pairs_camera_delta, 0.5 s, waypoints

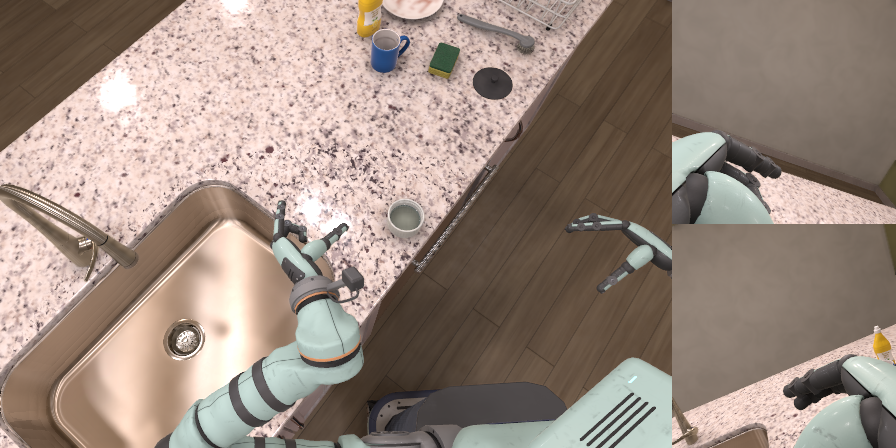R 384 50 782, -89 39 24, -31 -90 31, 81, tips 13 -10 103, 18 89 104, 3 90 105. L -36 -10 748, 34 -67 66, 93 34 -13, 59, tips 13 10 104, 13 -88 104, 5 -37 63. Camera 1190, 0 -40 -92

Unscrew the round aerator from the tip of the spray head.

R: position x=+0 y=+0 z=+1 | L: position x=-84 y=+7 z=-2 rotation rx=+6.0 ry=+5.7 rz=+0.1 grip=-23 thumb thumb_x=+0 thumb_y=-16 thumb_z=+1 index index_x=+0 index_y=+17 index_z=+1 middle middle_x=+0 middle_y=+0 middle_z=+0
